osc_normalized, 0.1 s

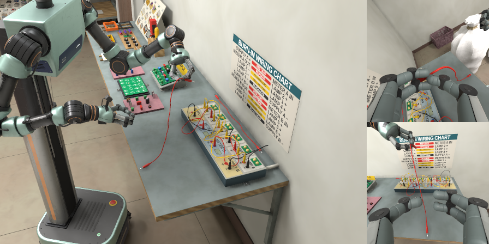R 421 -146 324, 77 54 -33, 58 -82 0, 18, tips 0 -18 130, 12 17 131, -12 17 130. L 597 57 391, 33 -77 -55, -92 -12 -38, 0, tips 0 6 130, 12 -5 132, -12 1 129. Base. Camera 858 -1336 1197, -15 79 -59, 98 19 0

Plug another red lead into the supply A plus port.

[0.000, 0.000, 0.000, 0.000, 0.000, 0.000, 0.72, 0.000, 0.000, 0.000, 0.000, 0.000, 0.000, 0.000, 0.000, 0.000, 0.001, 0.143, -0.060, -0.026, 0.101, 0.137, 0.99, 0.000, 0.000, 0.000, 0.000, 0.000, 0.000, 0.000, 0.000, 0.000, 0.000, 0.000, 0.000]
